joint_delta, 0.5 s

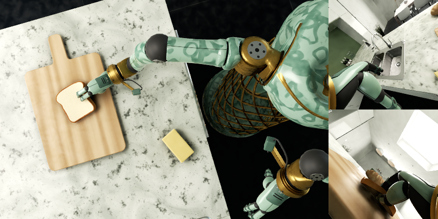R joints 102 67 -9 80 -34 70 7, 368 -568 939, 59 -41 -70, 57 -40 72, 5, tips 13 31 104, 18 49 105, 3 49 106. L joints 145 5 83 85 109 87 -102, 359 -36 1244, 0 0 -100, -100 0 0, 81, tips 13 10 103, 18 -89 104, 3 -89 105. Torso joints 759. Camera 338 -295 2053, -5 -3 -100, -48 88 0

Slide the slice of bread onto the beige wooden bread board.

R524501484509498497496499t500501499i500500500m500501500
